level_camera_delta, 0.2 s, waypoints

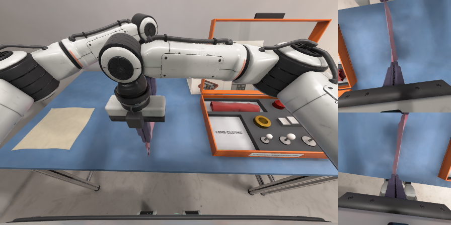R -75 336 190, -1 100 1, 100 1 -2, 2. L -72 336 398, 0 100 -1, -100 0 2, 2. Base. Head 0 48. Camera 472, 0 74 67, 100 0 0

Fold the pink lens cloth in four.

R531499499499500500498 L531499500501500500498 B500500500
